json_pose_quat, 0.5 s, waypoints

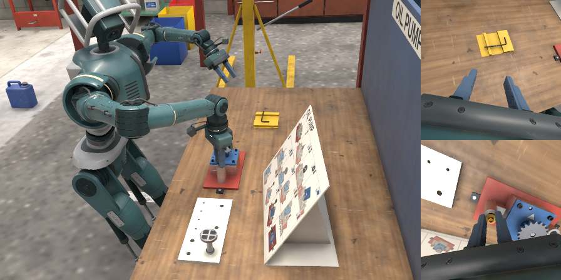R 450 -204 951, 0 0 -100, -57 82 0, 17. L 413 346 1020, 59 -28 -76, -43 -90 -1, 51. Base. Camera 680 -1374 1743, -18 84 -51, 98 17 -8
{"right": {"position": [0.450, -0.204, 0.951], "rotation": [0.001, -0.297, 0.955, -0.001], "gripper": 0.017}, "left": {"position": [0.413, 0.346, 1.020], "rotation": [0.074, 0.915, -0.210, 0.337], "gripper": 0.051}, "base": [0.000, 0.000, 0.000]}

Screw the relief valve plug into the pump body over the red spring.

{"right": {"position": [0.449, -0.204, 0.949], "rotation": [0.001, -0.298, 0.955, 0.000], "gripper": 0.000}, "left": {"position": [0.413, 0.346, 1.019]}}
